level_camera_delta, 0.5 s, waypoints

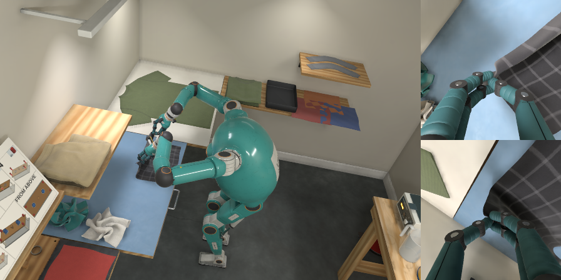R -155 1435 1727, -52 85 8, 49 37 -79, 0, tips 0 -6 143, 12 6 145, -12 6 146. L -194 1434 1464, -53 84 8, 70 38 61, 0, tips 0 3 144, 12 -4 146, -12 4 143. Base. Camera 2351, 8 64 76, 99 -13 0

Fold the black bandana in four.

R542513495500500497500t500508497i500493497m500493497 L542514494500500497500t500480488i500519490m500509494
